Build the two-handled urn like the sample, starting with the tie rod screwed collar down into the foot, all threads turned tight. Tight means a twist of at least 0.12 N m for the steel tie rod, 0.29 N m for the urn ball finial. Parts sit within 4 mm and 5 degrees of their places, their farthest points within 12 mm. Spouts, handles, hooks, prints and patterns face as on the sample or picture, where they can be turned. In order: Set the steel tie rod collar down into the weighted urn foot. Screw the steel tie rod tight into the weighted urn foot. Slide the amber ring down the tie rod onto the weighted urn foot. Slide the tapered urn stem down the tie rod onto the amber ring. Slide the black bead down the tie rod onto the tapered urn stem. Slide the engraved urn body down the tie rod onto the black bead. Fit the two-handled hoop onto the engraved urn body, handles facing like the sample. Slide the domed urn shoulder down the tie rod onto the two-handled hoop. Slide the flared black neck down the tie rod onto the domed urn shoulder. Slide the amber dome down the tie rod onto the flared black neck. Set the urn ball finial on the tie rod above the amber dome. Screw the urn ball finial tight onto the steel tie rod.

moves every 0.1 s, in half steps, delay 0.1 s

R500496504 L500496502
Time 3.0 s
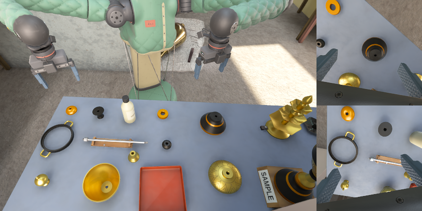C551 R404621376500600500593500537110e318569470 L553623391500600500593500537110e643582479

R500494504 L500494502
R500486504e507484489 L500488504e493496490
R500476504e507472489 L502478504e495486492
R500468504e507462489 L502468504e493476492
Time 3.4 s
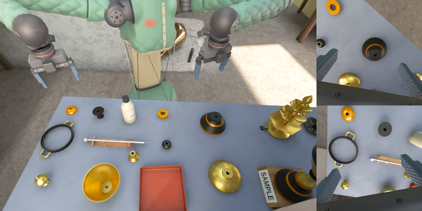C551 R404620376500600500593500537110e318568470 L553621391500600500593500537110e643581479

R500462504e509456489 L502462504e493470490
R500452504e509450489 L500454502e491464491
R502444504e509446489 L500446502e491460491
R500446504e509446489 L500448504e491462491
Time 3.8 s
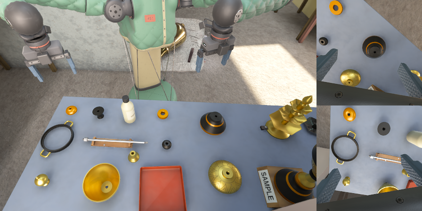C551 R404612376500600500593500537110e318561470 L553614391500600500593500537110e643574479

R500454502e509448489 L502454504e493464490
R500458504e507452489 L502458504e493466490
R500456504e507452489 L502456502e493464490
R500454504e509450489 L500456502e493464490
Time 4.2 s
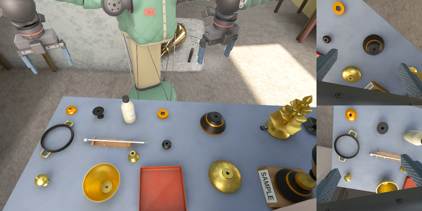C551 R404602376500600500593500537110e318551470 L553603391500600500593500537110e643564479

R500456504e509450489 L500458504e493464490
R500456504e509452489 L500458504e493466490
R500456504e509454489 L502458504e493466490
R500458504e509454489 L502458504e493468490
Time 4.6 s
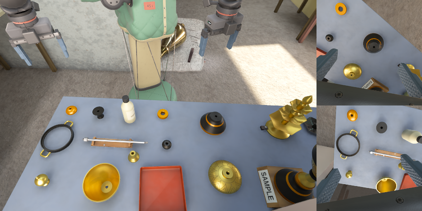C551 R404592376500600500593500537110e318542470 L553593391500600500593500537110e643555479

R502460504e509454487 L502460504e493470488
R502458504e507452487 L500460502e493468488
R500454504e507448489 L500454502e491462489
R500452504e509448489 L500452504e491460491
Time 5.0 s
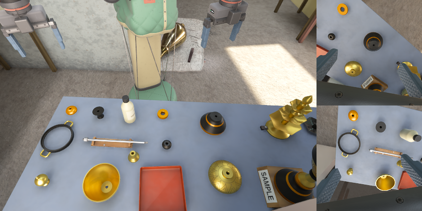C551 R404583376500600500593500537110e318533470 L553585391500600500593500537110e643547479

R500456504e509452489 L502458504e493464490
R500458504e509452489 L502460504e493468490
R500458504e509452489 L502458504e493468488
R500458504e507454489 L500460504e493468488
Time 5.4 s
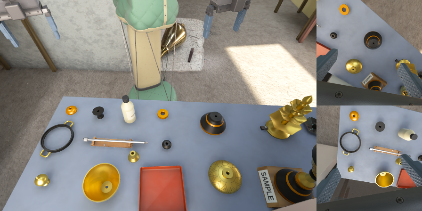C551 R404574376500600500593500537110e318524470 L553576391500600500593500537110e643537479

R500456504e509452489 L500458504e491466489
R500460504e509452489 L500460502e491468489
R500460506e509454487 L502460502e493468488
R500460506e507452487 L502460504e493466490
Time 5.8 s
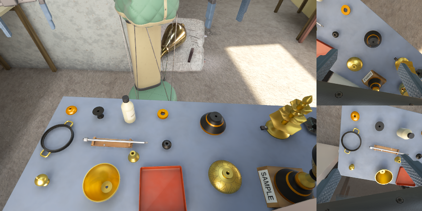C551 R404566376500600500593500537110e318516470 L553568391500600500593500537110e643529479

R500460504e509450487 L502462504e493466490
R502470504e509458487 L502470504e493474488
R502480504e509470487 L500480504e493484488
R500488504 L500490504
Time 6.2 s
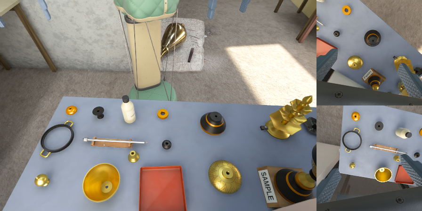C551 R404560376500600500593500537110e318508470 L553561391500600500593500537110e643521479

hold
hold
hold
hold
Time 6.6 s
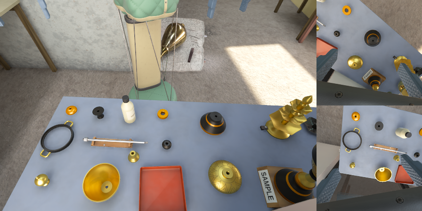C551 R404559376500600500593500537110e318507470 L553560391500600500593500537110e643520479

hold
B502503497
B508510492
B514518485
L510500499 B519524479
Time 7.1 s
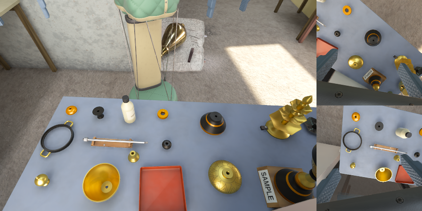C551 R403559377500600500593500536110e320507471 L552560391500600500593500536110e645520477

B524530474
B528535471
B531539468
B532539467
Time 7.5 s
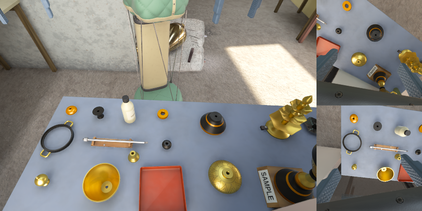C551 R406559378500600500596500528110e329506479 L556560379500600500596500528110e654520460

B532539466
B530537468
B527533472
B523529476
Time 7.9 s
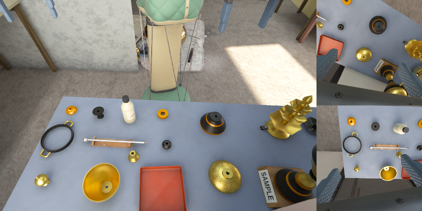C551 R409559379500600500598500519110e342507488 L558560366500600500598500519110e663520436

B518523480
B512515487
B506508494
hold
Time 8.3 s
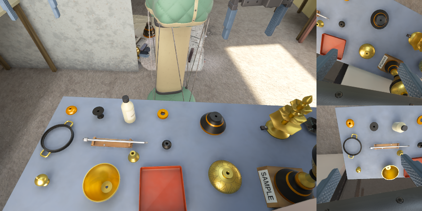C551 R410559380500600500599500513110e349508494 L558560358500600500599500513110e667519421

hold
hold
hold
hold
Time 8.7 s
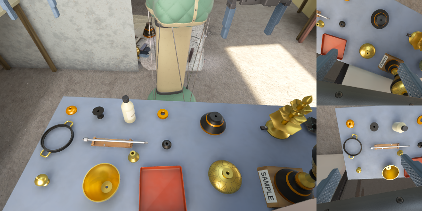C551 R409559381500600500599500512110e350508494 L557560358501600500599499512110e667519421

hold
hold
hold
hold
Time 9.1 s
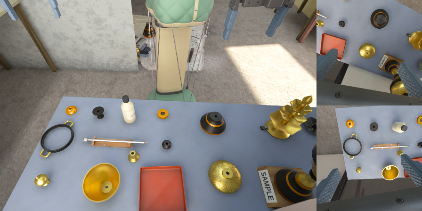C551 R411559380500600500599500512110e351507493 L559560357500600500599500512110e668520421

R498498501487496506460 L501498504496484501460
R499498496472490511460 L504500501494468502460
R499500492465488514460 L507502502494458502460
R498500488461488515467 L506502504492452503460
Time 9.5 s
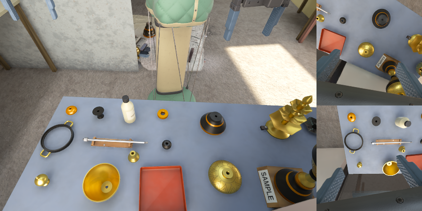C551 R410559380496599491599505515085e349511496 L558561357500600498597501524091e668519421

R499502484456488514500e485542520 L505506503492452503460
R500506481456490513500e496500533 L505508503493454504460
R499508479457490510500e504472539 L508510504494452506460
R502516474453490509500e500494532 L510512505496448506500
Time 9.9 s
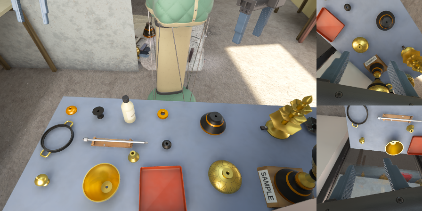C551 R409561375488591459596521520052e346518503 L559562357499600493582505557070e670518423

R503526463445490506500e494518525 L510516505496442506470
R505540456445490499500e489536512 L508518506496440506500
R510552453448492494500 L508520506496442508500
R515562451453494490500 L510522505498444507500e505504503
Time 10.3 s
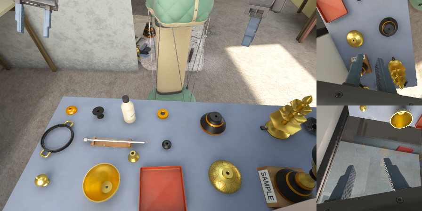C551 R409565368488571431593531517052e345517512 L561566358499599489556510583023e673518425

R522574451459498484500 L515524506499440509500e505504503
R527582453467502477500 L513526508499436509500e504508501
R530586458475506475500 L515528512501436508500e504512499
R531586467485510475500 L516526511503438508500e501510497
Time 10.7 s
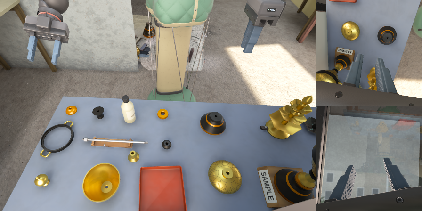C551 R413583356497544410597524509052e342533506 L562572359499599487507513599023e675518427

R530588471491516473500 L516526511503436509500e501510497
R531590473496520470500 L512524511504436507500e498512494
R533594479504522467500 L512526511506436506500e496510493
R530594482510528467500 L510524511506438506500
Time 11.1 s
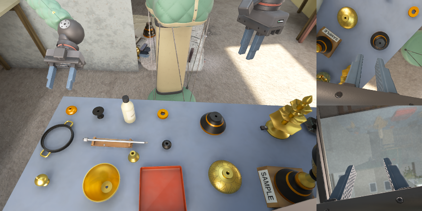C551 R420604348496537407600503497052e342553493 L565579361499599489459510591023e678520428

R531594486514532466500 L511520513508438504500
R535598491518538465500 L509520514509436503500
R532592496520540466500 L508516512509440503500
R530586501523542467500 L508512510509446501500e486500490
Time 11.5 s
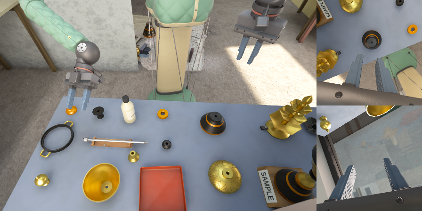C551 R426626344485549414594479472052e347574479 L567584363499600495421503561023e678521428

R526578502525544468500 L505508509506460500500
R523574505528546470500e547582438 L503502508504474501500
R521570508529548472500e549574439
R518562511528548476500
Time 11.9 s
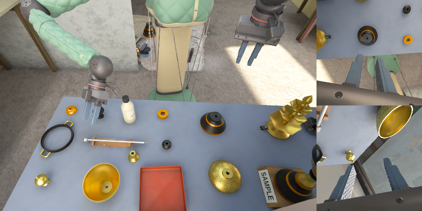C551 R432645344474569432571467438052e355592467 L568587364500600500406500533023e678520428

R516558511528546478500 L501498504500500500500
R513552513531546479500
R509548514532548481500
R509544516532548481500
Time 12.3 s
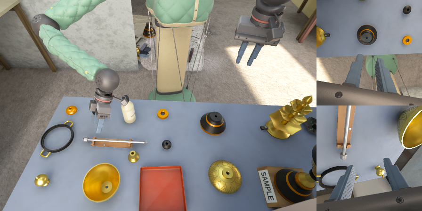C551 R435658346468586460538474412052e364605458 L568587364500600500405500532023e678520428

R507538515532546483500e549544456
R504530513529540486500
R503518509522530491500
R503510508513520496500
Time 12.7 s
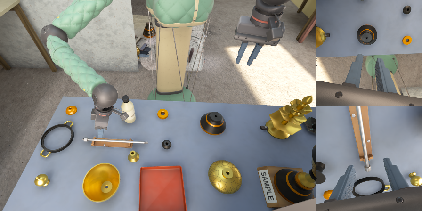C551 R436668348472596493503494400052e372614451 L568587364500600500405500532023e678520428

R501502504506508498500
hold
hold
hold
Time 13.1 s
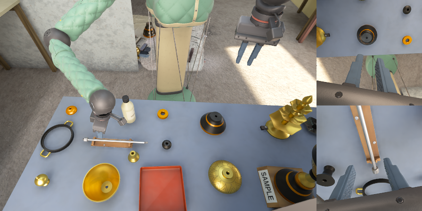C551 R437670349474597502494500400052e375616450 L568587364500600500405500532023e678520428

hold
hold
R503494503 L503496503
L504494505
hold
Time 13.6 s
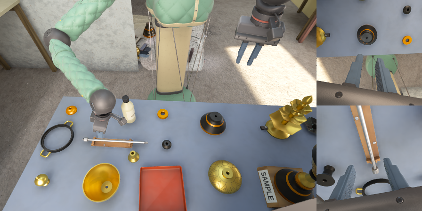C551 R437669349474597502495500400052e375616450 L568587364500600500405500532023e678520428

hold
hold
R501524502500500500480
R498552501
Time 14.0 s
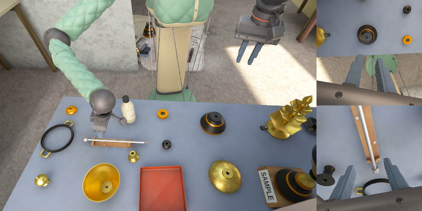C551 R437670349474597501495500400052e375616450 L568586364500600500405500532023e678520428

R496570499
R496574499499500503500
R496568501e522526495
R498550501e518518492
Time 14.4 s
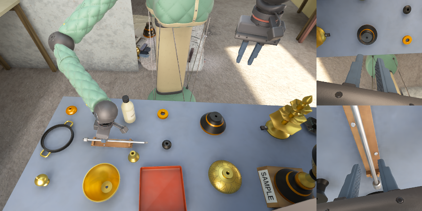C551 R436686349474596502495500400032e377621451 L568587364500600500405500532023e678520428

R498534501
R499522504
R499510504
R501500502
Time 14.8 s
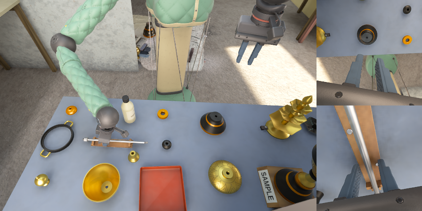C551 R435694349473596501495500400032e378623452 L568587364500600500405500532023e678520428

hold
hold
R501496502500500500468
hold
hold
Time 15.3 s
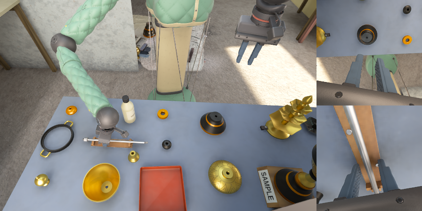C551 R435694348474596501495500400028e379624452 L568587364500600500405500532023e678520428

hold
hold
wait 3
R505476503
R510452505
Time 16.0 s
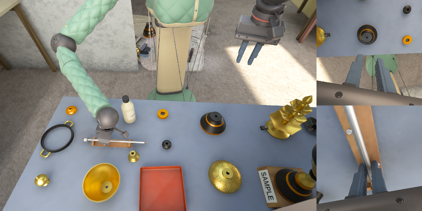C551 R435694348474596501495500400009e379624452 L568587364500600500405500532023e678520428

R530426507500500494500
R550416511499498485500
R572416514498496475500e506496485
R588428517500494468500e511504488
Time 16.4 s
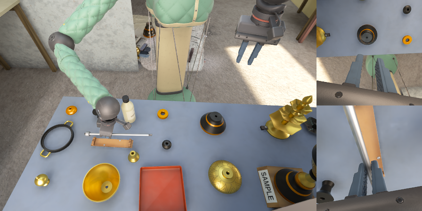C551 R443678350481598501496500400009e377621451 L568587364500600500405500532023e678520428

R599436518499494466500e521516487
R604446520499494466500e527524487
R606454522500494468500e532530483
R611454522500496468500e540534480
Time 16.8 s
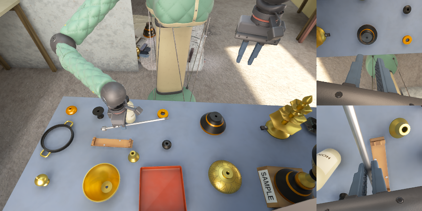C551 R461667353502600500500500400009e379623450 L568587364500600500405500532023e678520428

R613460524501496470500e546540479
R613462524501494470500e550540479
R613466524501494470500e554542478
R613466524501496472500
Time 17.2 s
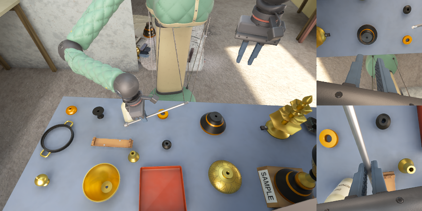C551 R489658358527596501504500400009e386630447 L568586364500600500405500532023e678520428

R611472524501496472500
R614472525501494472500
R611474524501496472500
R615474523503496472500
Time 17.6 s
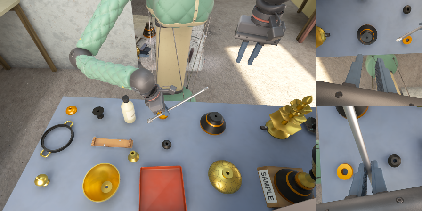C551 R513652363546589504508500400009e398639444 L568587364500600500405500532023e678520428

R613476524503494472500
R612480526503494472500
R614482525503496470500
R614482525504496467500
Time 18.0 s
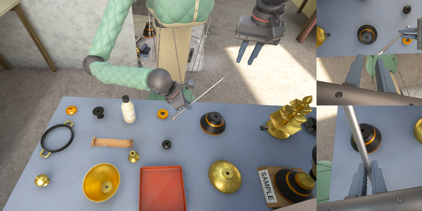C551 R538648368564576508512501401009e412649443 L568587364500600500405500532023e678520428

R612484526503494465500
R607486525504494463500
R596490523504494463500
R582496519507494464500
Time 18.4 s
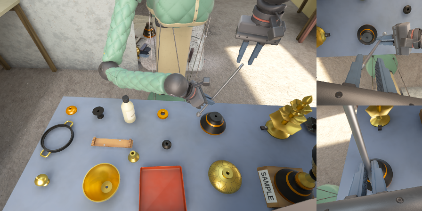C551 R562646373582556514516500401009e429660445 L569587364500600500405500532023e678520428

R562502515507494464500
R544504513505496465500
R524506509506496473500
R510506505504496482500
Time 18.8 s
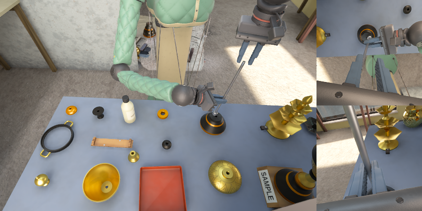C551 R575647376593533519520500402009e443670453 L569587364500600500405499532023e678520428

R501502502501498491500
hold
hold
hold
hold
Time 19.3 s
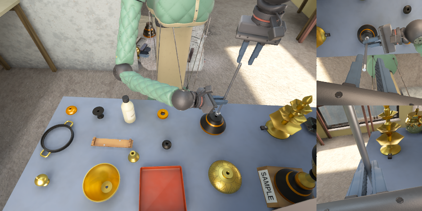C551 R576648376594527521522500402009e446672456 L569587364500600500405499532023e678520428

R497496503
hold
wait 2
R499500503499500498500
R499504504
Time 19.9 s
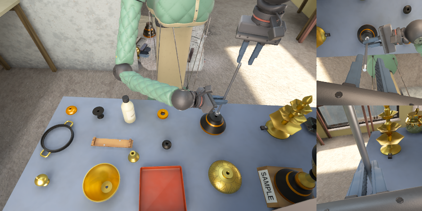C551 R575648376594527521522500402009e445672456 L569587364500600500405499532023e678520428

R499506504
R501506502
R501506502
R499506503
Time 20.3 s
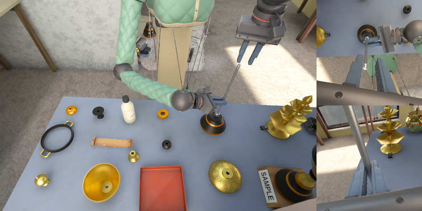C551 R576650377594526521522500402009e446673457 L569587364500600500405499532023e678520428

R498508501
R498508501
R499504503
R499496503
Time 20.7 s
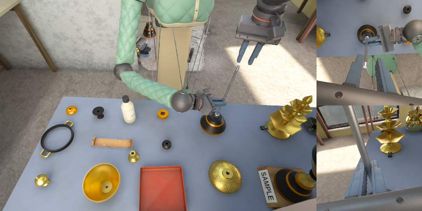C551 R576651376594526521522500402009e446673458 L569586365500600500405500532023e678520428

hold
hold
hold
hold
hold
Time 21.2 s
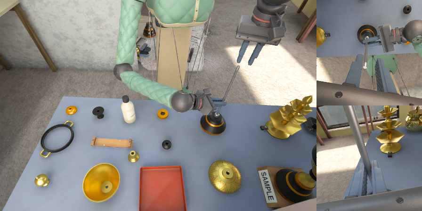C551 R576651376594526521522500402009e446673458 L569587364500600500405499532023e678520428

L503512516
L508528529
L511542540
L513548544
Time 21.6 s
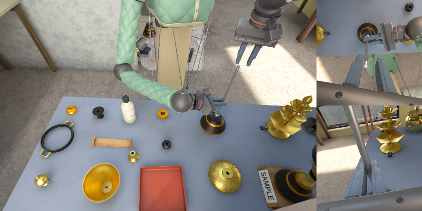C551 R576651376594526521522500402009e446673458 L570591368500600500405500532023e679521429

L513552538
L508548529
L504548520e503528495
R499496503 L501544510e497526491
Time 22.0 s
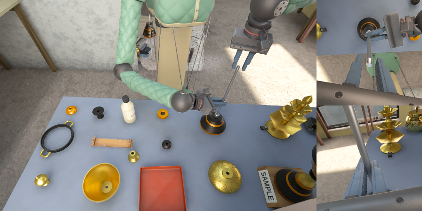C551 R576651376594526521522500402009e446673458 L573602375499600500405499532023e684527431

L497538505e494524489
L497530503
L499516503
hold
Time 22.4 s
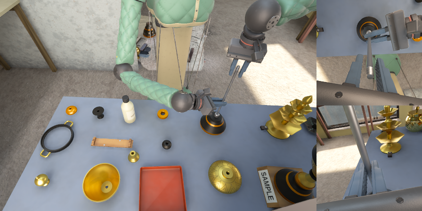C551 R576651376594526521522500402009e446673458 L573611376500600500405500532023e684531430

hold
L497496503
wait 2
L496496501
L494496502
hold
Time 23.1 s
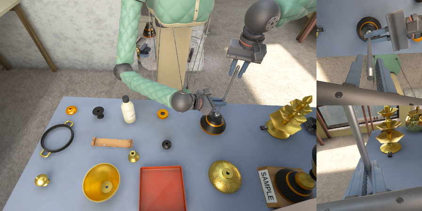C551 R576651376594526521522500402009e446673458 L573611376500600500405499532023e684531430

hold
L497498503500500500477
hold
L499496503
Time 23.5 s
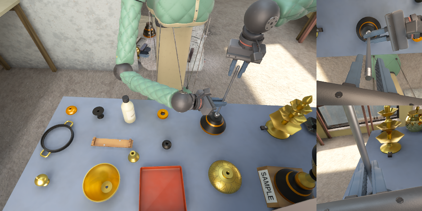C551 R576651376594526521522500402009e446673458 L572611376499600500405499532020e684531430

hold
R501496502500500500540
R501496502500500500540
R501496502500500500540
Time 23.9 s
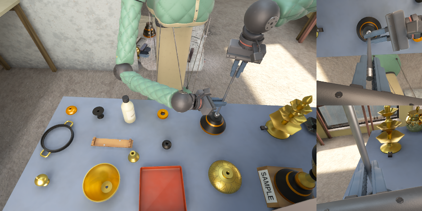C551 R575651377594526521522500402009e446673458 L572611376500600500405500532010e684531430

R499498503500500500540
R496498501500500500532
R496498501
hold
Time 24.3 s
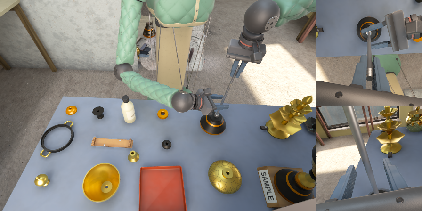C551 R576651377594526521522500402049e446673458 L572611376500600500405500532010e684531430

R499498503
hold
R496512501 L497496503500510500500
R494532502 L497496503500526500500
